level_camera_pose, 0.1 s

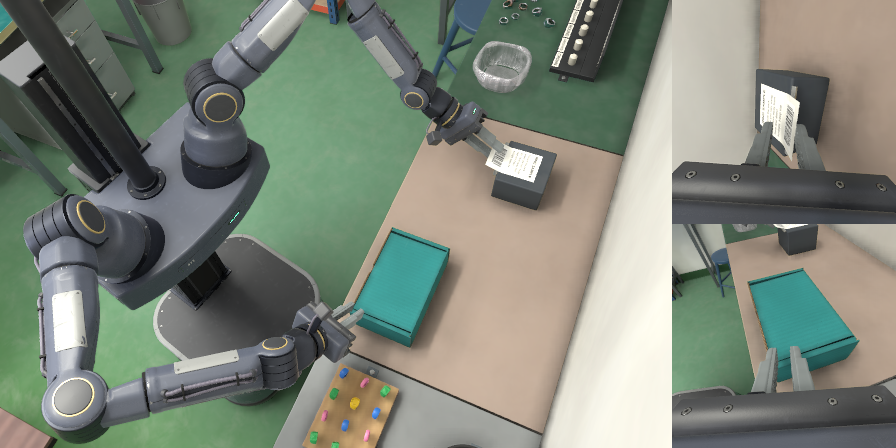R -79 1071 418, 54 57 61, 75 0 -66, 14. L 247 1079 802, 74 57 -36, -52 82 25, 26. Base. Camera 1179, -9 86 50, 99 10 0
R480768354554557561575500434014 L562770451574557464448582525026 B500500500

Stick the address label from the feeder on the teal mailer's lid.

L562770451574557464448582525000
